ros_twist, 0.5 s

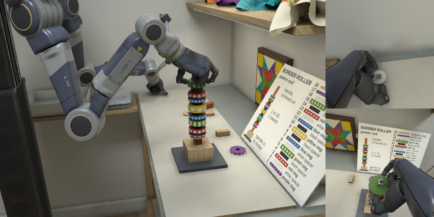R 499 -186 263, 11 45 -88, 97 -24 -1, 33, tips 15 14 111, 15 79 111, 6 45 63, -10 43 56, -22 42 51. L 484 525 6, 45 12 -88, 26 -97 0, 27, tips 16 -18 106, 16 -76 107, 7 -43 74, -10 -40 66, -22 -39 60. Base. Camera 290 -1111 544, 10 93 -35, 99 -13 -5

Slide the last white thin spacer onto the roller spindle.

right_twist: {linear: {x: 0.000, y: 0.001, z: -0.011}, angular: {x: 0.00, y: 0.00, z: 0.00}}
right_gripper: {position: 0.018}
right_thumb: {thumb_x: -0.001, thumb_y: -0.003, thumb_z: -0.001}
right_index: {index_x: 0.001, index_y: 0.003, index_z: 0.000}
right_middle: {middle_x: 0.000, middle_y: 0.000, middle_z: 0.000}
right_ring: {ring_x: 0.000, ring_y: 0.000, ring_z: 0.000}
right_little: {little_x: 0.000, little_y: 0.000, little_z: 0.000}
left_twist: {linear: {x: 0.000, y: 0.000, z: 0.000}, angular: {x: 0.00, y: 0.00, z: 0.00}}
left_gripper: {position: 0.023}
left_thumb: {thumb_x: 0.001, thumb_y: -0.009, thumb_z: 0.002}
left_index: {index_x: 0.002, index_y: 0.008, index_z: 0.000}
left_middle: {middle_x: 0.000, middle_y: 0.000, middle_z: 0.000}
left_ring: {ring_x: 0.000, ring_y: 0.000, ring_z: 0.000}
left_little: {little_x: 0.000, little_y: 0.000, little_z: 0.000}
cmd_vel: {linear: {x: 0.000, y: 0.000}, angular: {z: 0.000}}
